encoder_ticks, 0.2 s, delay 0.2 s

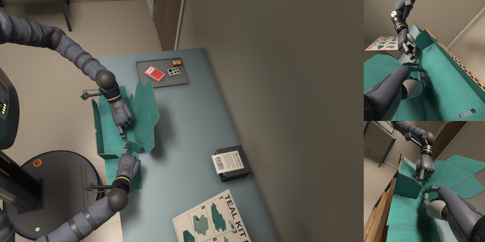R joints 3 39 -21 104 87 -50 -61, 442 -140 872, 16 38 -91, 36 84 41, 0, tips 33 78 95, 29 110 121, 5 40 64, -10 38 59, -22 38 55. L joints 33 33 -59 107 53 -53 -38, 459 28 873, 30 -3 -95, -5 100 -5, 0, tips 33 -78 95, 29 -110 122, 6 -40 64, -10 -38 59, -22 -38 55. Torso joints 778. Camera 429 -511 1873, 24 45 -86, 96 -25 14
2083,2494,1806,3230,3043,1482,1354,0,33,78,95,29,110,121,5,40,64,-10,38,59,-22,38,55,2419,2429,1382,3261,2648,1443,1620,0,33,-78,95,29,-110,122,6,-40,64,-10,-38,59,-22,-38,55,778

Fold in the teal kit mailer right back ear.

2095,2474,1789,3225,3000,1506,1393,0,33,77,95,30,111,121,5,40,64,-10,37,59,-21,37,55,2422,2420,1370,3254,2625,1424,1629,0,33,-78,95,33,-102,124,6,-40,63,-10,-38,59,-22,-38,55,777
